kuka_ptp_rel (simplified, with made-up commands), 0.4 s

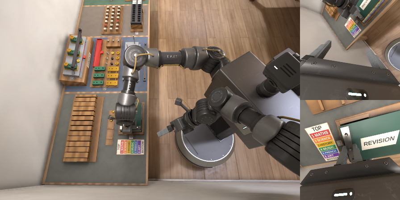R joints 106 29 -117 90 -71 13 3, 572 -263 68, 0 0 -100, -54 -84 0, 19. L joints 147 -12 -106 117 -55 2 128, 432 -96 285, 59 -19 -78, -79 1 -61, 110. Torso joints 676. Base. Camera 575 22 1063, -18 -34 -92, -85 53 -3

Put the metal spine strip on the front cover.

R: PTP_REL {A1 0.03, A2 0.11, A3 0.03, A4 0.13, A5 -0.04, A6 0.03, A7 0.02}
R: GRIP(29.7)
